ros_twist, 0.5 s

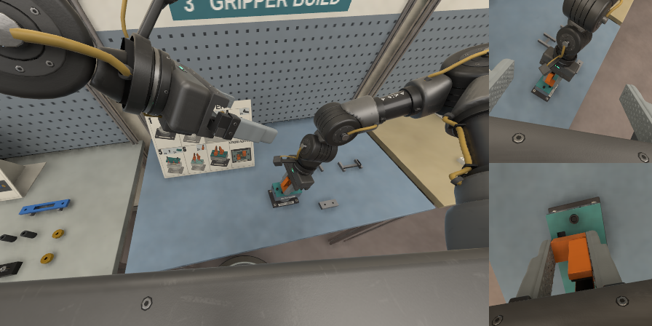R 399 -172 971, -3 23 -97, 99 14 0, 33. L 336 -17 1344, 32 -74 -59, -88 -47 12, 110. Base. Camera 124 -4 1506, 59 -4 -80, -6 -100 0

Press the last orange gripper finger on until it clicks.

right_twist: {linear: {x: 0.000, y: 0.000, z: -0.022}, angular: {x: 0.00, y: 0.00, z: 0.00}}
right_gripper: {position: 0.000}
left_twist: {linear: {x: 0.000, y: 0.000, z: 0.000}, angular: {x: 0.00, y: 0.00, z: 0.00}}
left_gripper: {position: 0.110}
cmd_vel: {linear: {x: 0.000, y: 0.000}, angular: {z: 0.000}}
